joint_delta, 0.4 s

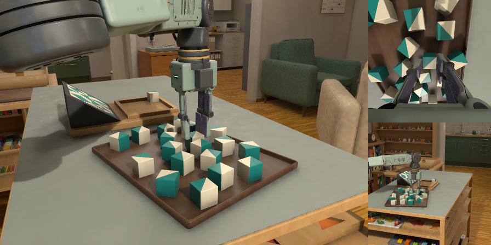R joints 51 104 -87 100 -76 90 -48, 735 -3 51, 0 0 -100, 99 12 0, 31. Torso joints 578. Base. Camera 472 -538 272, 38 86 -33, 91 -41 -2

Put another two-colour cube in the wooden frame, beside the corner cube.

R492531533477535532498497 B500500500
